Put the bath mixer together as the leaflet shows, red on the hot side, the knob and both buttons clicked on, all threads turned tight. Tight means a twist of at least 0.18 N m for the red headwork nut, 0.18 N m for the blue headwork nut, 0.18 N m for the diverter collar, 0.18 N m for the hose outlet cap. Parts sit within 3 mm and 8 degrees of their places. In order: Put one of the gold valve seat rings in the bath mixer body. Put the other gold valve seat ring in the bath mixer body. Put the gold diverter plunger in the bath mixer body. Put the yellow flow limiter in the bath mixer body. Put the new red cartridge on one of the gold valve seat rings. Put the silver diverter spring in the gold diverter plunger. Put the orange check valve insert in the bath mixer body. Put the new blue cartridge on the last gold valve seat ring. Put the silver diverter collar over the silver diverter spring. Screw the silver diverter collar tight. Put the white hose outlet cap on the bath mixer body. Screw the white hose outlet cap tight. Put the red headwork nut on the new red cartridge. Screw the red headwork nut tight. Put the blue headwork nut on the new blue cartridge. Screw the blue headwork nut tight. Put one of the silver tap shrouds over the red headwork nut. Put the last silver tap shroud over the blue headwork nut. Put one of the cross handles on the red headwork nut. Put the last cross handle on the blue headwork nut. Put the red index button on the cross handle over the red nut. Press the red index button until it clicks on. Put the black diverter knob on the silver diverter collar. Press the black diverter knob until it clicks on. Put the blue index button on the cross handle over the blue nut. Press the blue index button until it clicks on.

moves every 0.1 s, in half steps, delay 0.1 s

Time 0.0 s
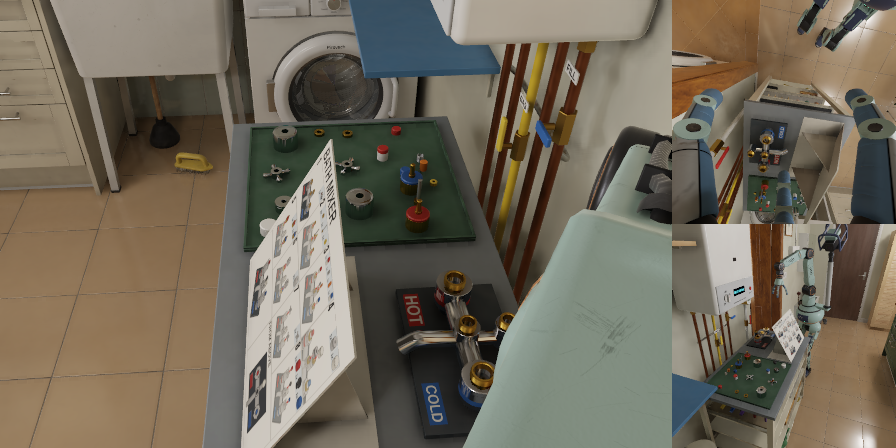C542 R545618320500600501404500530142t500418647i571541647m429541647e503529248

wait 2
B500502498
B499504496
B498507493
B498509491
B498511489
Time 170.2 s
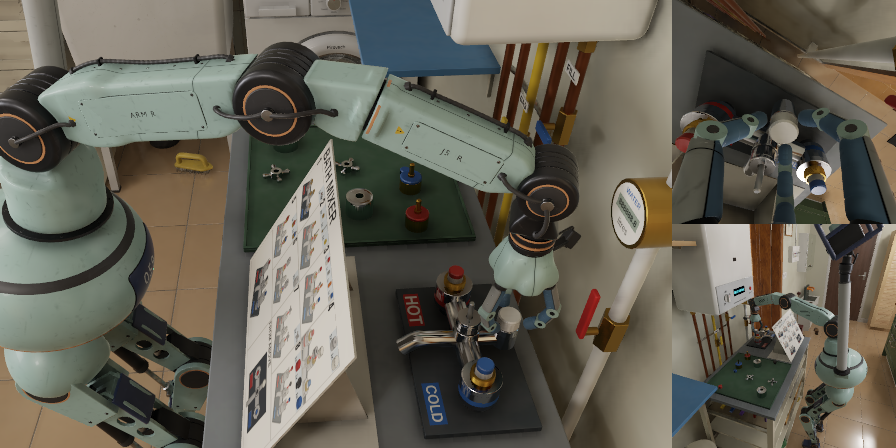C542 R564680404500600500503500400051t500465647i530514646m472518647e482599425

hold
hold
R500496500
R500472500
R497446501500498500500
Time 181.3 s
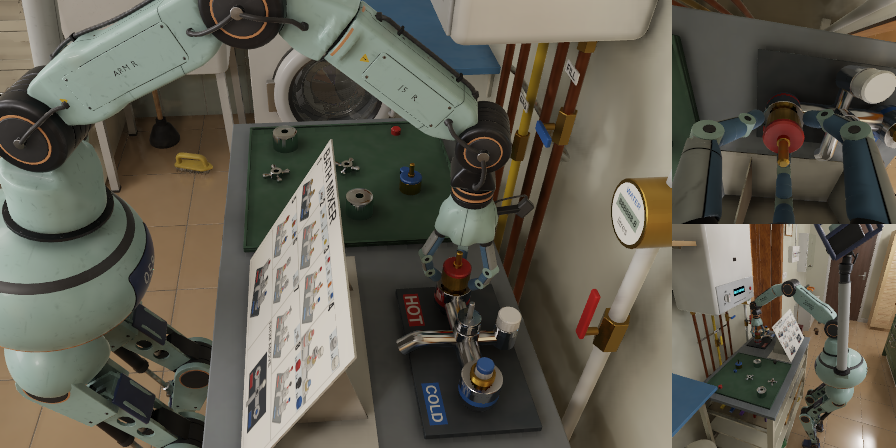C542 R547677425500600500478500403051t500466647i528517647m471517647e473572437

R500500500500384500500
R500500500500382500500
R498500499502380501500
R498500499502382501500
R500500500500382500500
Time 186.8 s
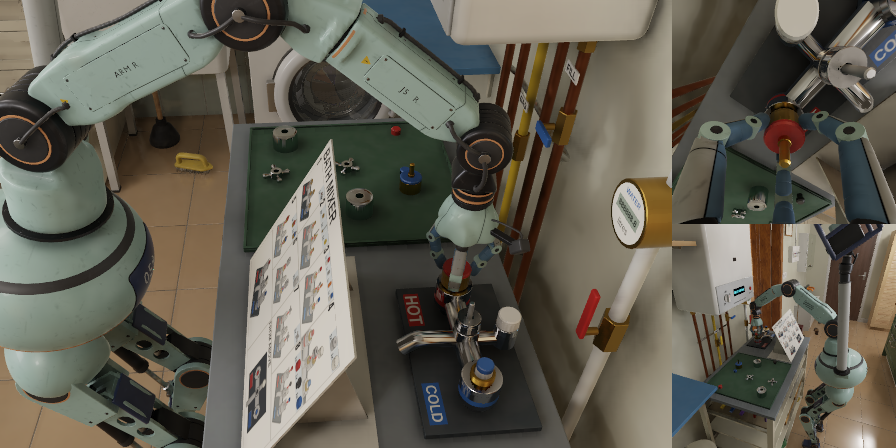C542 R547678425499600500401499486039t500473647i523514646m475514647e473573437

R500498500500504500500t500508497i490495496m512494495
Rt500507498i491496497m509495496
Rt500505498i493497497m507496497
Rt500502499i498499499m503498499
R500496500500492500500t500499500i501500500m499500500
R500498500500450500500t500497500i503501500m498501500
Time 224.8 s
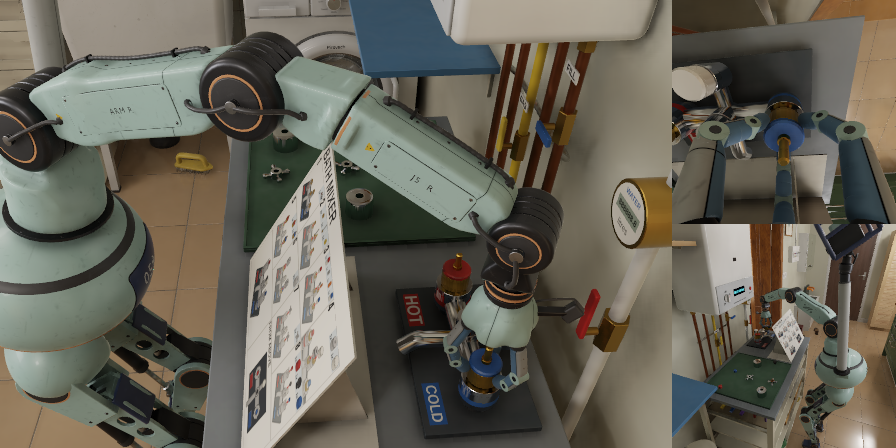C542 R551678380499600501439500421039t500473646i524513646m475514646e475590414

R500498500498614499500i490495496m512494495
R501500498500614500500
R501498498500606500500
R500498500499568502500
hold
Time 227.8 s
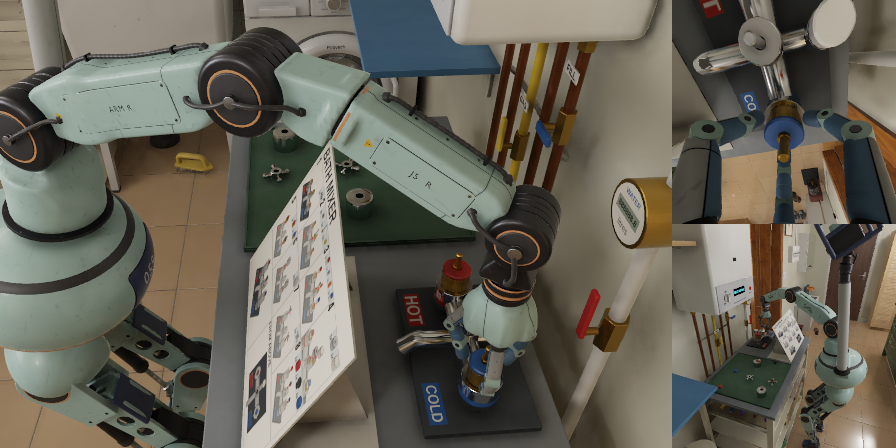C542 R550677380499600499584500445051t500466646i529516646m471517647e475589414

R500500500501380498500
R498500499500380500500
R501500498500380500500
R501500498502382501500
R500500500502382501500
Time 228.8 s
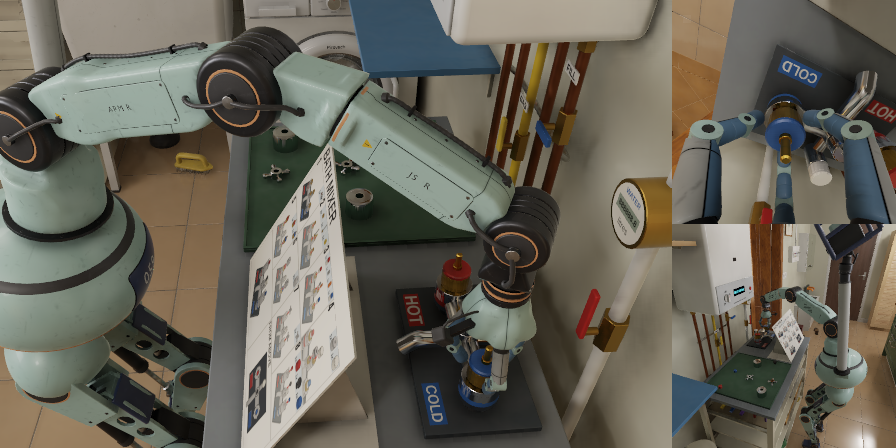C542 R550677380501600500493500600051t500466646i529516646m471517647e475588414

R500500500500474500500
R499500502500496500500
hold
Rt500504500i496498500m505497500
R501500498500510500500
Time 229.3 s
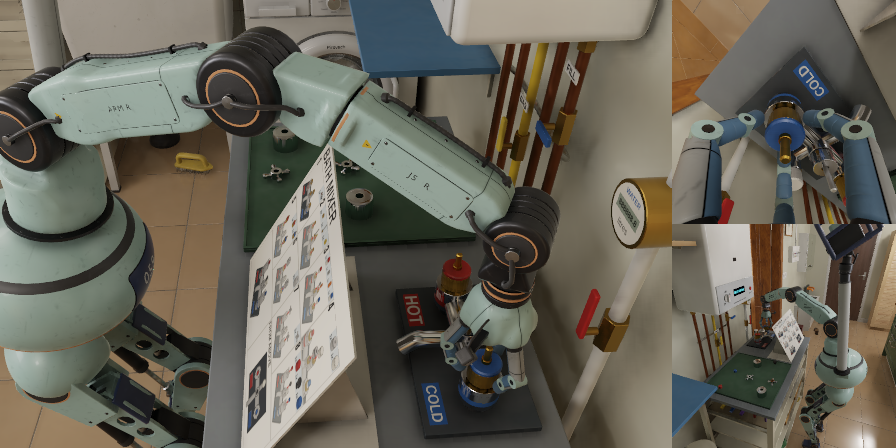C542 R550677380501600500463500593051t500466646i529516646m471517647e475588414

R500500500500520500500t500504500m505497500
R500500500500536500500t500504500i496498500m502499499
R500500500500554500500t500504500i501500500m500499499
R498500499499584502500t500504500i501501500
R498500499499608502500t500501500i497499499m503497499
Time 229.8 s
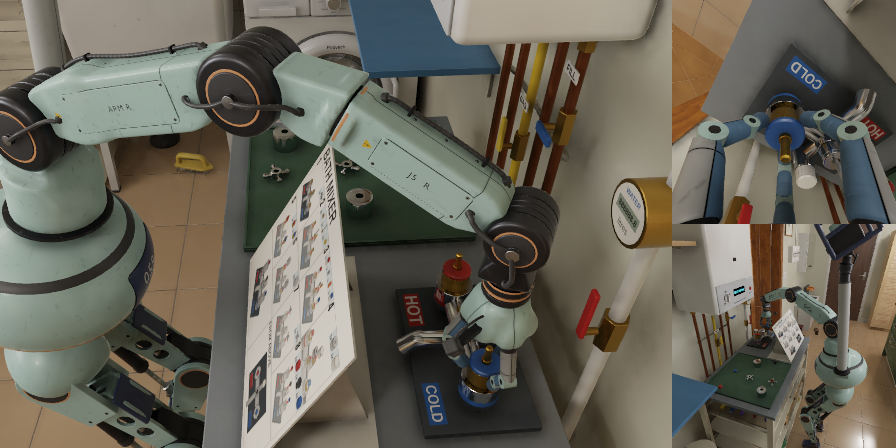C542 R550677380501600500488500599042t500472646i526514647m475516647e475588414

R500502500500618500500t500504499i492496498m509495498
R499500502498618499500t500507497i487493496m513493496
R499500502499618502500t500508496i486493495m513493495
R500500500500620500500t500508497
R500500500498620499500i487495495
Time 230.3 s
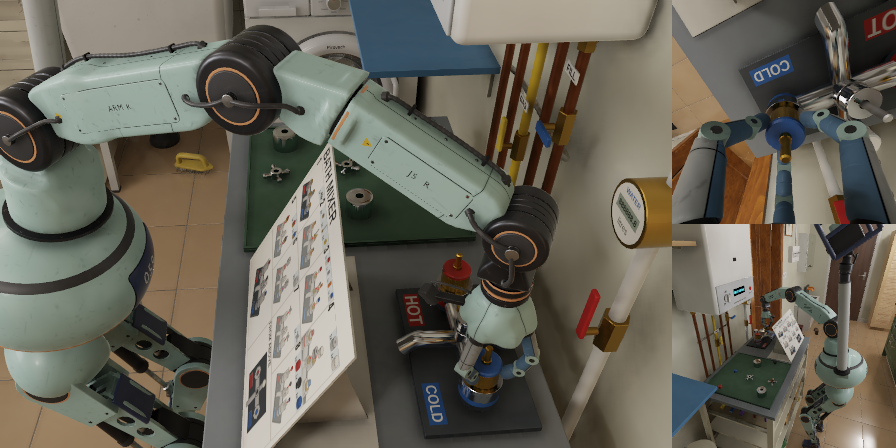C542 R550678380500600500587500549039t500473646i526513646m476514646e475588414

R500500500500620500500
R500500500500618500500
R500500500499620502500
R502500501499620502500
R502500501498620499500
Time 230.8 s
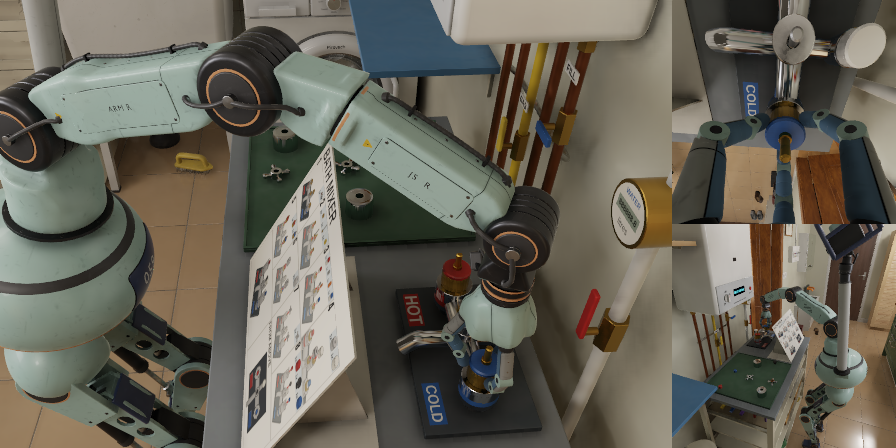C542 R550678380500600500588500452039t500473646i526513646m476514646e475589414

R501500498498620499500
R501500498500620500500
R503500499499620502500
R501500498499620502500i485501496m510492496
R501500498498620499500m508489496
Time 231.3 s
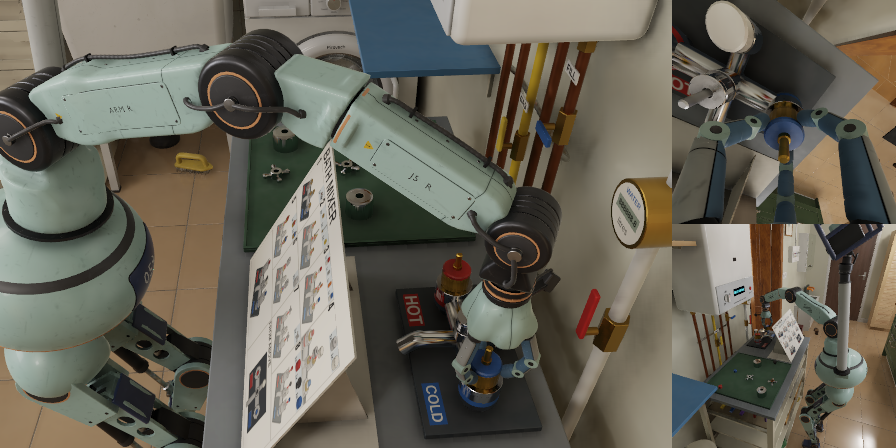C542 R550678380499600500496500400039t500473646i525511646m478517646e475590414

R501500498498620499500m506487496
R500500500500622500500i489500497m505483496
R500500500499614502500
R501500503499570502500
R502500501500526500500t500510496
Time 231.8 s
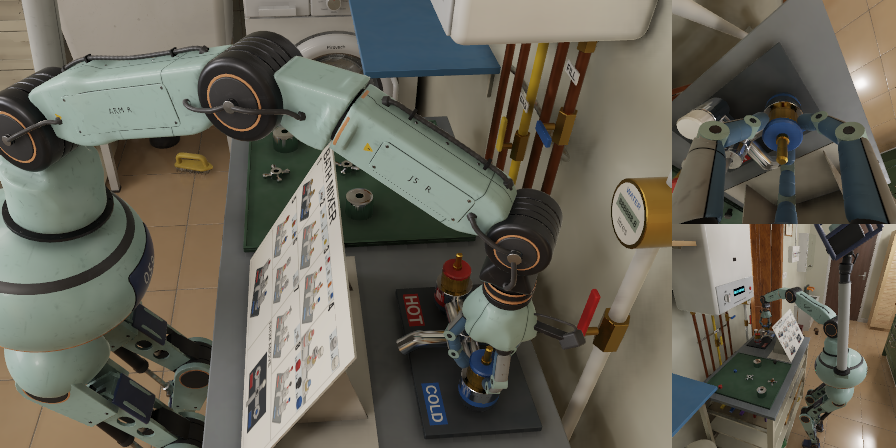C542 R550678380500600501409500459039t500472647i523513646m477516646e475590414

hold
hold
hold
hold
R500500500498514499500t500513495i483496494m513484493
R501500498498534499500t500514494i482495493m514483492
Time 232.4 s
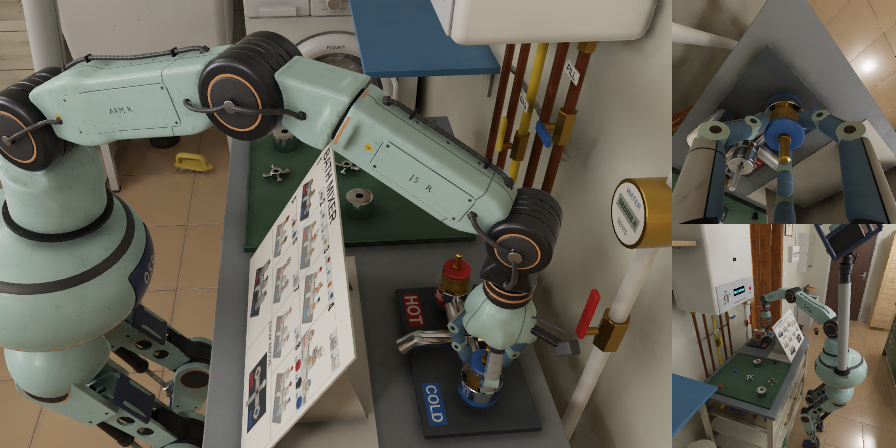C542 R550678380500600501405500468039t500473646i524513646m476515646e475590414

R501500498500568500500
R501500498500592500500
R500500500500568500500i481497494m512480492
R502500501500526500500i481503495m510475492
R502500501i481505495
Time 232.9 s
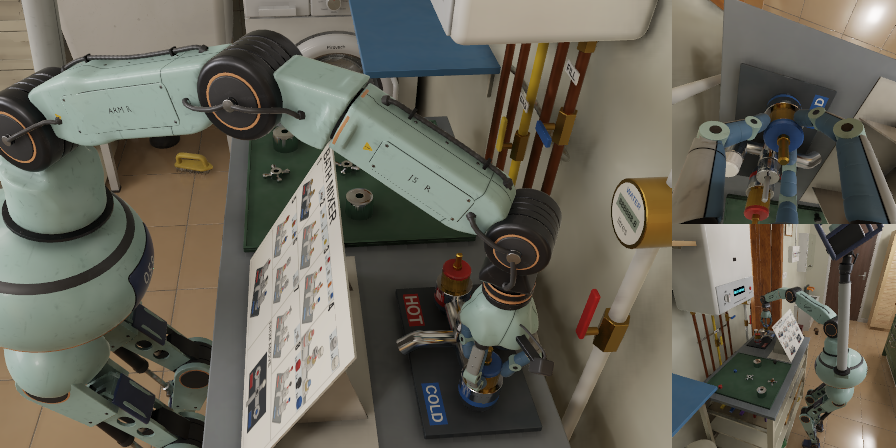C542 R550678380500600501402500521038t500474646i525507645m479521646e475589414

Ri481501493m513480491
Rt500510496i487496495m511487494
Rt500503499i496498499m504496499
Rt500499500i502499500m499501500
Rt500497500i503500500m497502500
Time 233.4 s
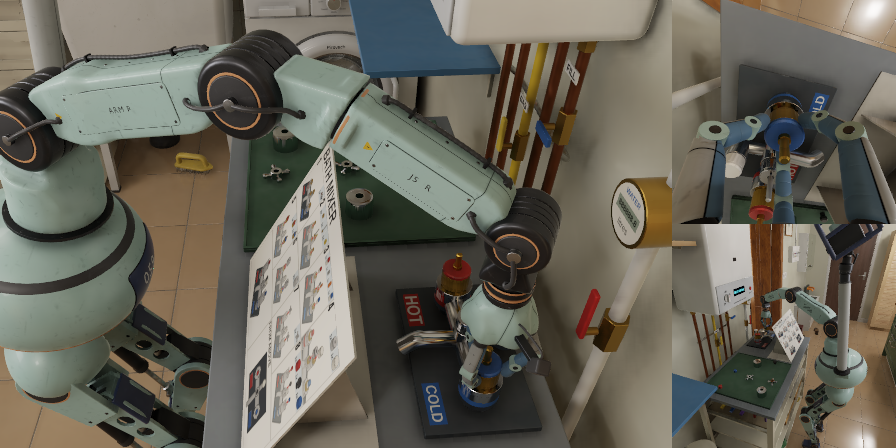C542 R550678380500600501403500522039t500473646i524513647m474514647e475589414

Rt500495500i504502500m496502500
Rt500482500i515509499m486508499
Rt500485501i513509500m488507500
Rm492505500
Ri503503500
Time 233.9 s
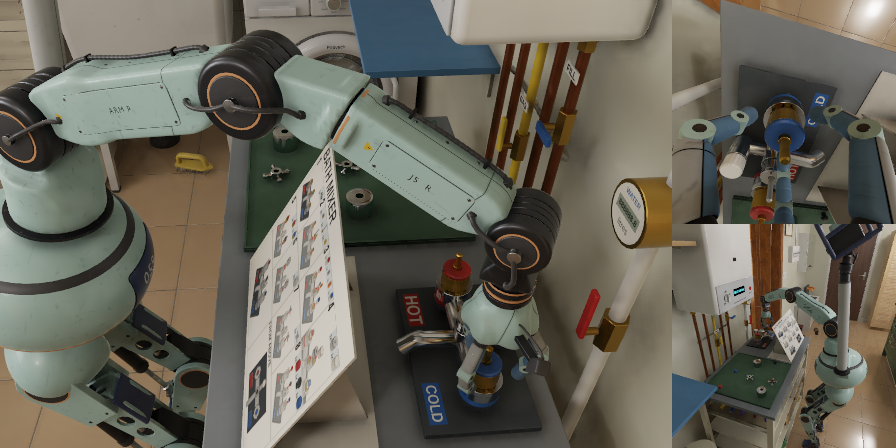C542 R551678380500600501403500523070t500457646i537521646m462521647e475589414

Rt500499500
R499496502m500501500
R493476510500496500500
R486456524500488500500
R472448549500474500500
R460452570500464500500
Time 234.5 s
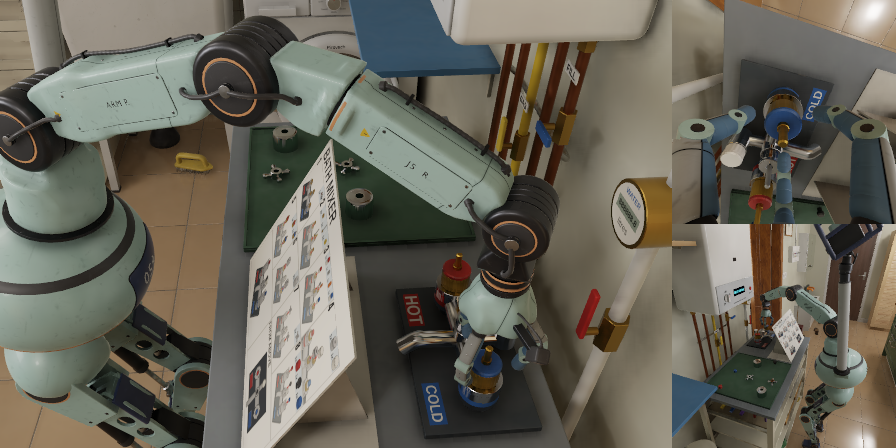C542 R549673382500600501402500519073t500455647i539522646m461522647e473584416

R454462582500456500500
R451476586502450501500
R453492591502446501500
R457508592501444503500
R457516594501440503500
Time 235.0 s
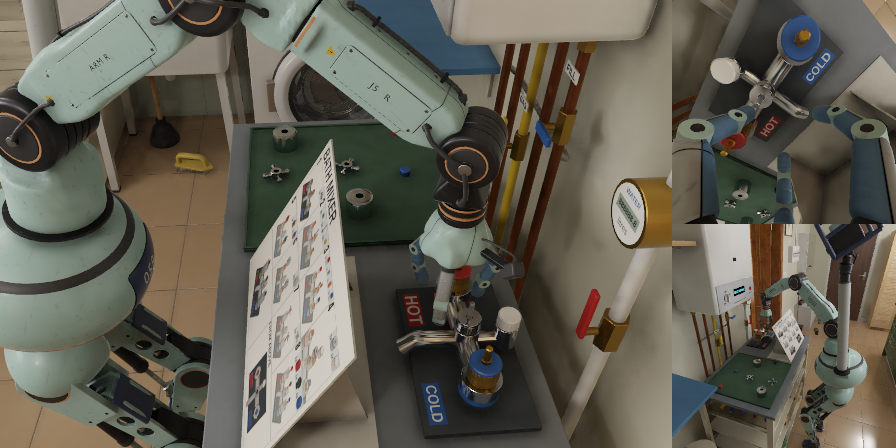C542 R536665407501600500404501472074t500455647i539522646m461522647e463560431

R461520592502438501500
R461522592502436501500
R463524593502436501500
R467522594502438501500
R469522595502436501500
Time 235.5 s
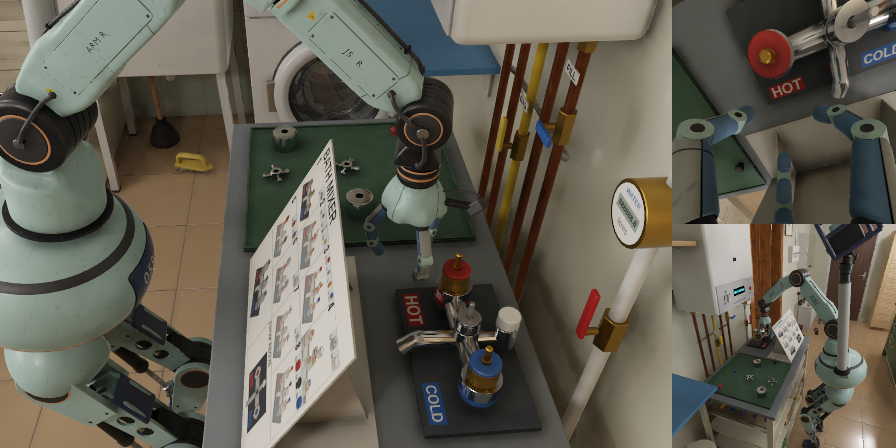C542 R525671432499600500436500423074t500455647i539522646m461522647e459554442

R468522597503436499500
R471522596501438498500
R472522597500440500500
R474522598502442501500
R476522595502446501500
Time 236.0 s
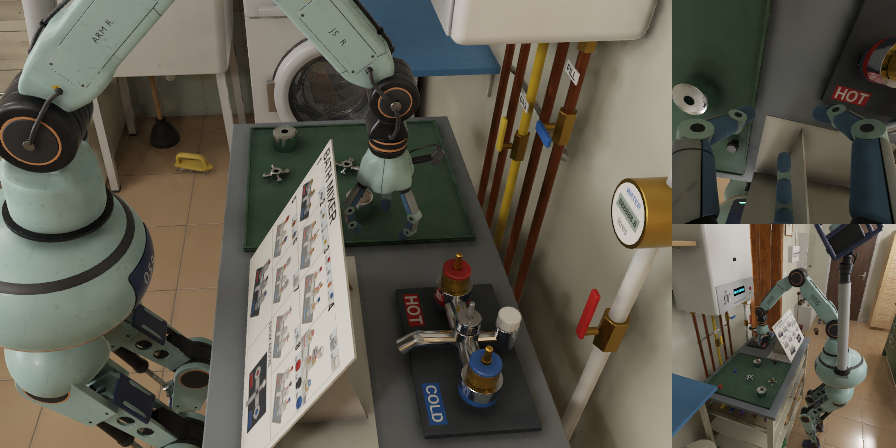C542 R518677459500600499490499401074t500455647i539522646m461522647e457553454

R477524598502448501500
R479524599502454501500
R483520592502460501500
R486516578501470498500
R489514555501482498500
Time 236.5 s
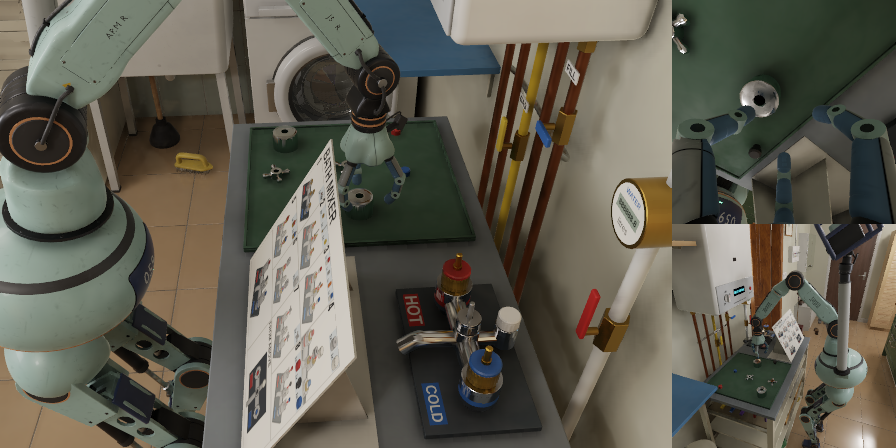C542 R512683484499600499533500406074t500455647i539522646m461522647e458556466

R494508530502492501500
R499502509502498501500
hold
hold
hold
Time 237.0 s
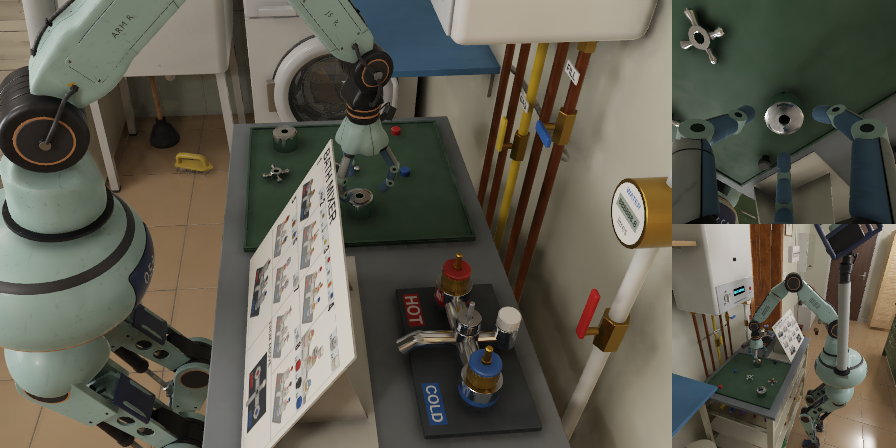C542 R511684490499600500538500408074t500455647i539522646m461522647e458557468

hold
R501502498
hold
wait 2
R501522503t500505500i496498500m504497500
R502544504
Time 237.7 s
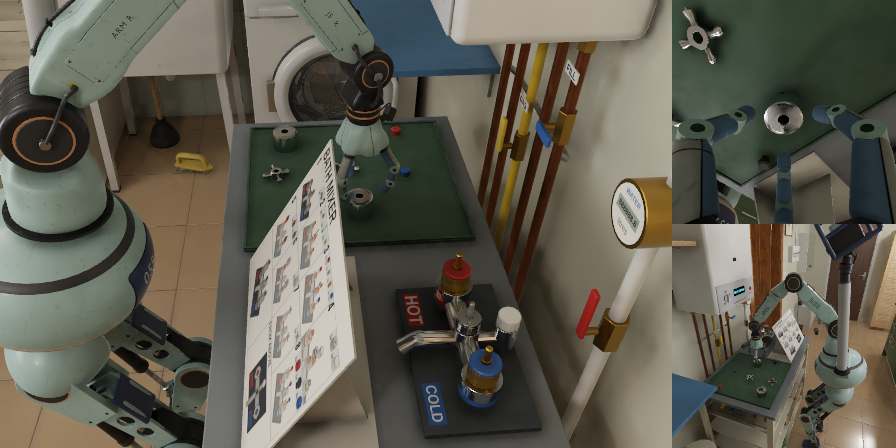C542 R511685490499600500538500408074t500455647i539522646m461522647e459557468

R502544504t500505500i496498500m505497500
R502532501t500505500i496497500m505497500
R500518500t500505500i496497500m505497500
R498508499t500505500i496497500m505497500
Rt500505500i496498500m502499500
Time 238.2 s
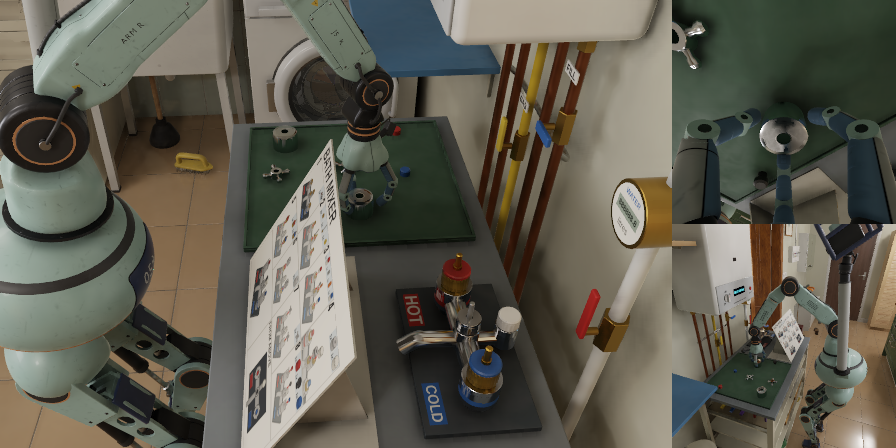C542 R512694491499600500538500408059t500463647i533519647m468518647e463563470

R500500500t500505500i496498500m500501500
Rt500501500i496498500m499501500
Rt500502499i499499499m503498499
R500498500t500506498i493496498m510494497
R501482498t500512496i487492495m515491495
R504464491500496500500t500514496i483490494m518490494
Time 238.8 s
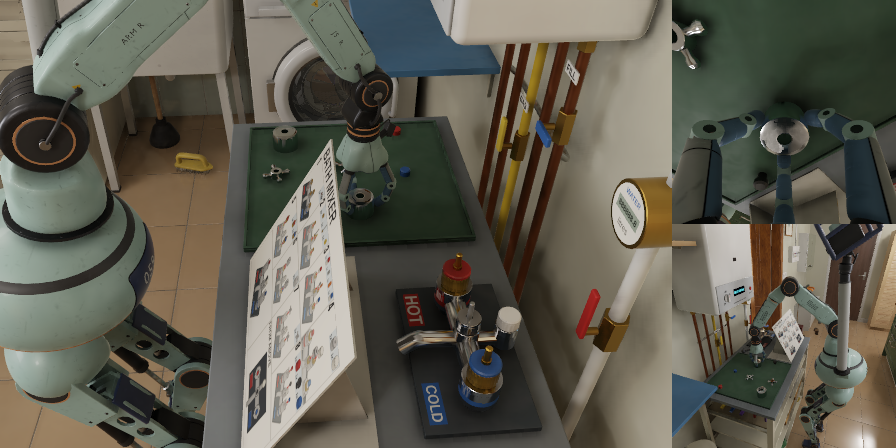C542 R511694490499600500538500408052t500467647i530517646m470517647e463563470

R514456466500482500500t500514496m517490494
R522456440500464500500
R522464421500446500500
R522472411500434500500
R521476405500426500500
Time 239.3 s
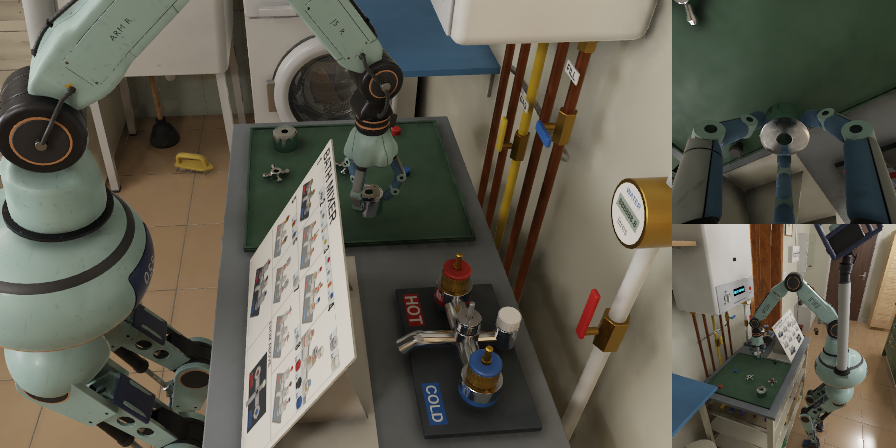C542 R516683476500600500565500424050t500469646i529516646m471517646e459556460

R521476405500420500500
R520476407500418500500
R520476410500416500500
R522478414500416500500
R527478414500416500500
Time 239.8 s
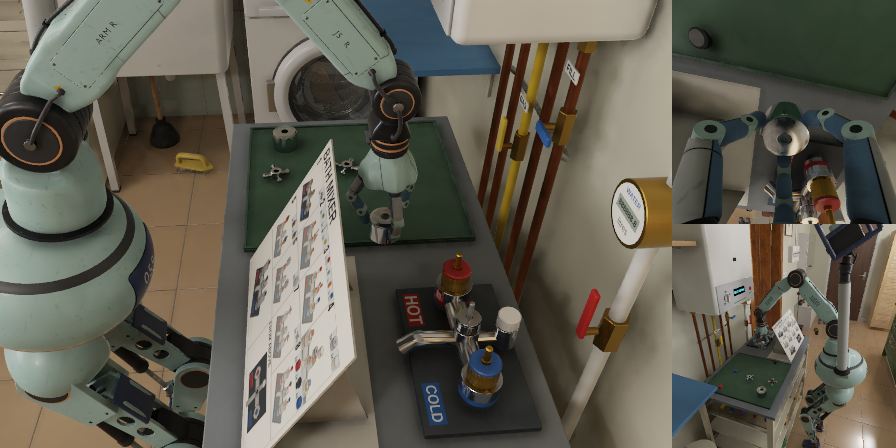C542 R521676451500600500599500489050t500469646i529516646m471517646e459554448

R535474417500416500500
R541466422500414500500
R544450436500418500500
R548436448498422499500
R556436461498428499500
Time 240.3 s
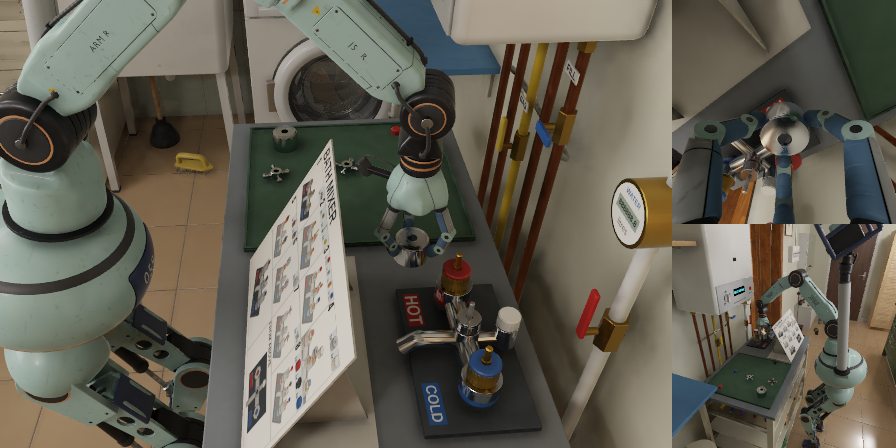C542 R530668432500600501583500556050t500469646i529516646m471517646e460556441

R565450469500438500500
R563478482500456500500
R553502493500472500500
R529508500
R509504501498496499500
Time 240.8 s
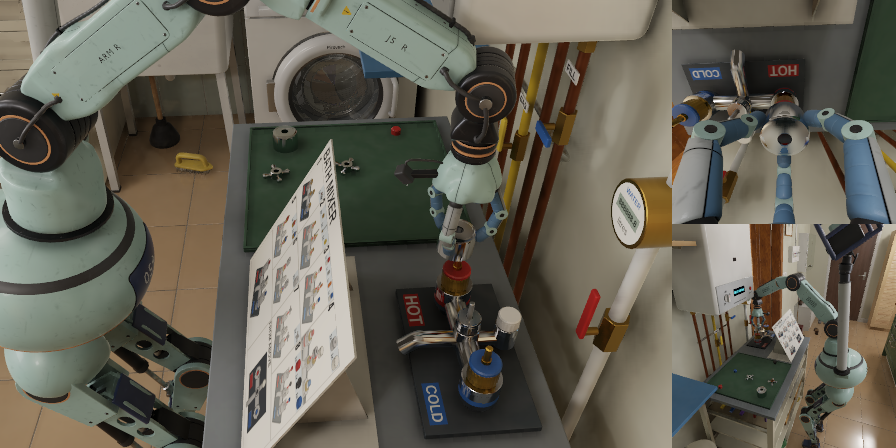C542 R546658425499600501546500589050t500469646i529516646m471517646e466563437

hold
hold
R497516501
R497534501501500498500i484489494m517491494
R499544502
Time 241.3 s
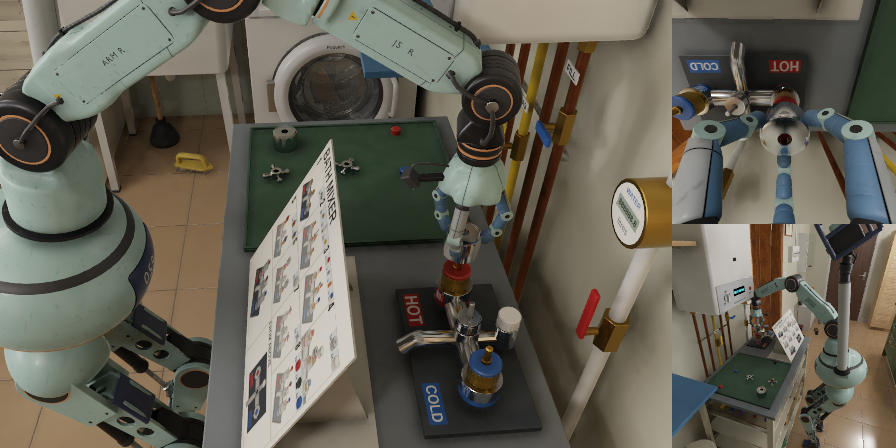C542 R547660425500600500544500590050t500469646i529516646m471517646e467565438

R500548500
R500550500
R500550500
R499542502
R499532502
